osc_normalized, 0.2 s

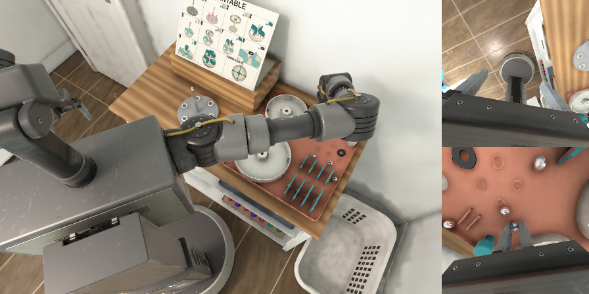R 166 -734 31, 0 0 -100, -8 100 0, 15. L 371 109 312, 0 0 -100, 0 -100 0, 110. Base. Camera -242 -226 1003, 44 -11 -89, -35 -93 -6

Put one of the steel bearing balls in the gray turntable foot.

[0.036, 0.055, 0.123, 0.000, 0.000, 0.000, 1.00, 0.000, 0.000, 0.000, 0.000, 0.000, 0.000, -1.00, 0.000, 0.000, 0.000]
